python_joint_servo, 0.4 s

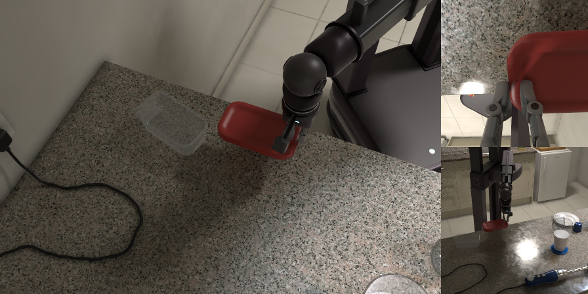R joints 67 151 138 0 -90 -22, 348 -708 106, 0 1 -100, -71 -71 -1, 11. Torso joints 682. Camera 821 -1006 983, -50 14 -86, 35 93 -5
arm.servo_j([1.174, 0.151, 0.138, 0.006, -1.576, -0.390])
arm.gripper.move(0.011)
torso.move(0.682)

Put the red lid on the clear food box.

arm.servo_j([1.219, 0.161, 0.148, -0.015, -1.522, -0.364])
arm.gripper.move(0.007)
